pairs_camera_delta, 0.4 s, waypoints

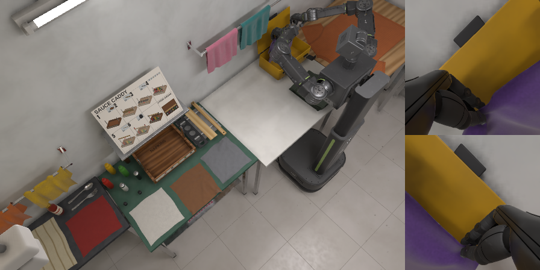R 635 -779 2126, -3 33 94, -64 -73 23, 0, tips 13 30 105, 20 41 105, 7 43 107, -11 39 102, -23 40 92. L 509 -679 2086, -3 33 94, 64 73 -23, 2, tips 14 -28 106, 22 -41 105, 4 -43 106, -11 -39 103, -23 -40 92. Base. Camera 1821, -10 -48 -87

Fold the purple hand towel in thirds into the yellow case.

R: position x=-4 y=+10 z=+18 grip=+1 thumb thumb_x=+3 thumb_y=+25 thumb_z=-11 index index_x=-4 index_y=-13 index_z=-6 middle middle_x=-2 middle_y=-10 middle_z=-6 ring ring_x=+0 ring_y=+0 ring_z=+0 little little_x=+0 little_y=+1 little_z=+0 | L: position x=-4 y=+10 z=+18 grip=-2 thumb thumb_x=+2 thumb_y=-29 thumb_z=-12 index index_x=-6 index_y=+11 index_z=-5 middle middle_x=+0 middle_y=+8 middle_z=-4 ring ring_x=+0 ring_y=+0 ring_z=+0 little little_x=+0 little_y=+0 little_z=+0 | base forward=+0 left=+0 turn_left=+0.0
